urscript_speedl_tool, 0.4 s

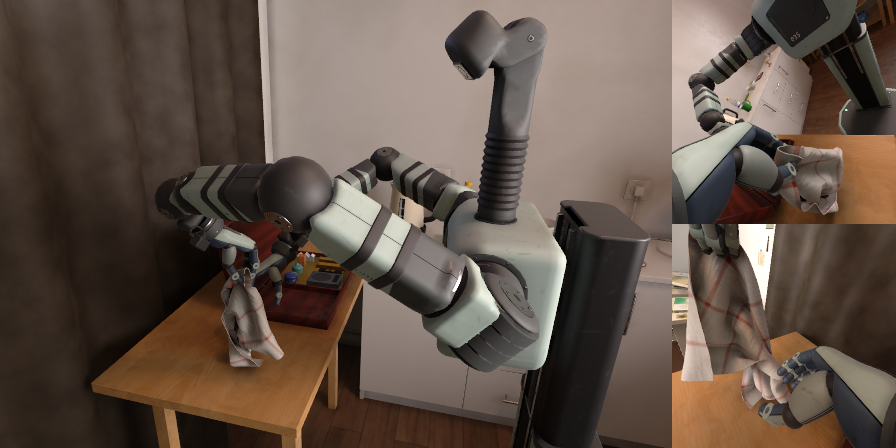R -160 508 859, 12 82 -56, -98 2 -18, 39, tips 13 13 104, 18 65 105, 3 65 105, -10 66 102. L -178 380 726, 1 100 0, -80 1 -60, 0, tips 13 -36 102, 17 -48 104, 4 -50 104, -11 -47 102. Base. Camera 637, 0 34 94, 100 -1 0

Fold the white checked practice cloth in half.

speedl(in_tool([0.002, -0.037, 0.012, -0.06, 0.25, -0.03]), a=5) # right
rq_move(130) # right
set_thumb([0.000, 0.000, 0.000]) # right
set_index([0.000, 0.000, 0.000]) # right
set_middle([0.000, 0.000, 0.000]) # right
set_ring([0.000, 0.000, 0.000]) # right
speedl(in_tool([0.012, -0.023, -0.053, 0.00, 0.00, 0.43]), a=5) # left
rq_move(255) # left
set_thumb([0.000, 0.000, 0.000]) # left
set_index([0.000, 0.000, 0.000]) # left
set_middle([0.000, 0.000, 0.000]) # left
set_ring([0.000, 0.000, 0.000]) # left
set_base([0.000, 0.000, 0.000])
